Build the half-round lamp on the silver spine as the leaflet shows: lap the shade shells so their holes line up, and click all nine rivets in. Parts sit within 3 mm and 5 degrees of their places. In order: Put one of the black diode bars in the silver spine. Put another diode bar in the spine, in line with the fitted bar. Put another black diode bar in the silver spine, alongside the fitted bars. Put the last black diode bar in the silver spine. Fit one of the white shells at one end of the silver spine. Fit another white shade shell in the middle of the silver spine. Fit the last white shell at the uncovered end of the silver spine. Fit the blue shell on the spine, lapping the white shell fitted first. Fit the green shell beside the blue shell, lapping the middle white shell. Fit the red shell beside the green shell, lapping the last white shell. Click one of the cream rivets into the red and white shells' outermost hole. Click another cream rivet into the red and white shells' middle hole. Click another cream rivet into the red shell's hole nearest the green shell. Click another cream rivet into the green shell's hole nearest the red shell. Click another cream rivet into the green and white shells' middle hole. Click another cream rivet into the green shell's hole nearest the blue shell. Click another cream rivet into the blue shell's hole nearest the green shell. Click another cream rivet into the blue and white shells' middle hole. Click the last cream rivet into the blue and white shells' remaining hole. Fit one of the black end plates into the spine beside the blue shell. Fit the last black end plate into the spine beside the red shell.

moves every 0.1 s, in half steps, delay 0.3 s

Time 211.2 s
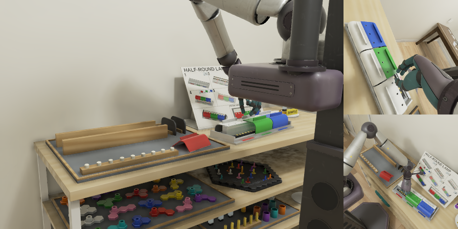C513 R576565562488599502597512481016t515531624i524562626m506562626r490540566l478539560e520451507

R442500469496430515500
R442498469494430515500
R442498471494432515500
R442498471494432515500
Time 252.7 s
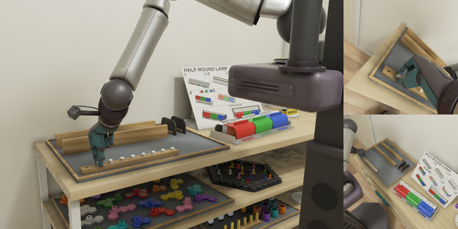C513 R448581464500600500446500584001t515535625i516559626m507544567r491540559l479540554e502457477

R504444501r500502499
R511410506
R523390516
R553404540
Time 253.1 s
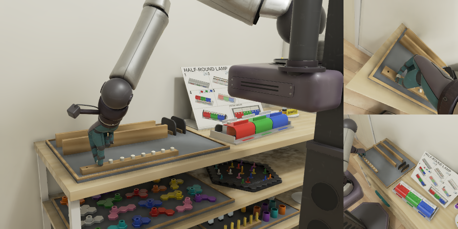C513 R448578464500600500446500584001t515535625i516559626m507544565r490541558l478541553e503454477

R581430564500498500500
R605462582e566432554
R616482590500496500500
R621492592
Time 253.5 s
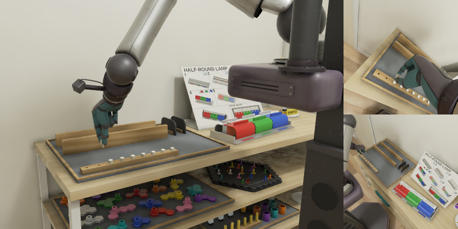C513 R455563469500600500445500584001t515535625i516559626m507544565r490542557l478541553e511440481

R621496593500496500500
R621498593
R621500593500496498500
R621500593e573476563
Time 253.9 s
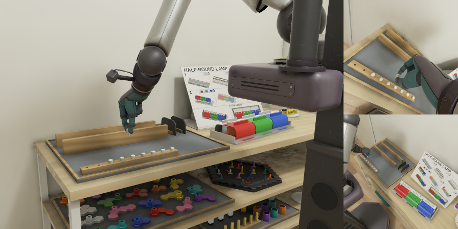C513 R473561484500600500444499583001t515535625i516559626m507544565r490542557l478541553e522431490

R623500593500496498500
R623498593
R623498591500496500500
R621498592
